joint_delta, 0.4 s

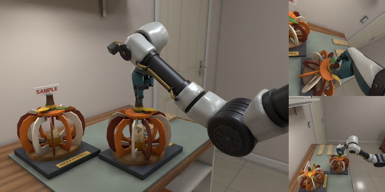R joints 41 20 85 -7 -97 35, 562 -441 223, 0 -1 -100, 67 -74 0, 8, tips 15 30 125, 16 62 126, 6 44 67, -10 41 60, -21 40 54. Torso joints 449. Base. Camera 185 182 422, 48 -84 -25, -87 -50 1

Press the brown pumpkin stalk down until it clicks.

R496500498501506502503t500497500i500503500m500500500r500500500l500500501 B500500500
